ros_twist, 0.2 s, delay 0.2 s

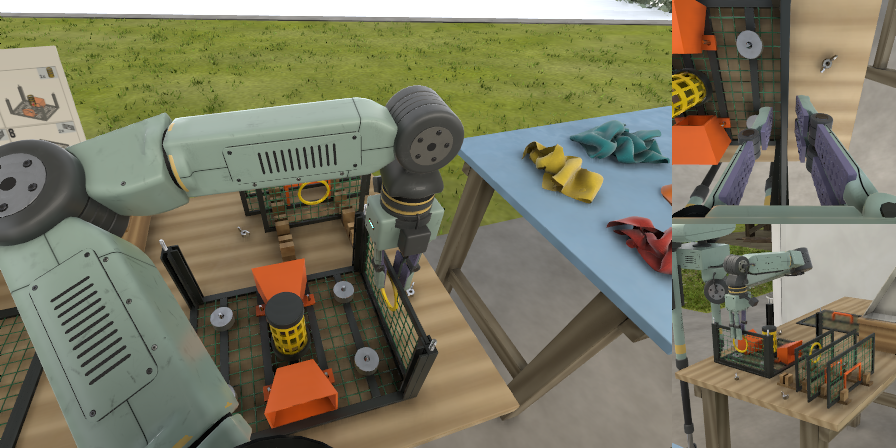R 476 -237 145, 0 0 -100, -16 -99 0, 24. Base. Head -24 44. Camera 231 -34 550, 66 -29 -69, -41 -91 0

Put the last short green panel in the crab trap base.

twist: {linear: {x: 0.039, y: 0.002, z: 0.130}, angular: {x: 0.00, y: 0.00, z: -0.17}}
gripper: {position: 0.024}
cmd_vel: {linear: {x: 0.000, y: 0.000}, angular: {z: 0.00}}
head: {pan: 0.00, tilt: 0.00}
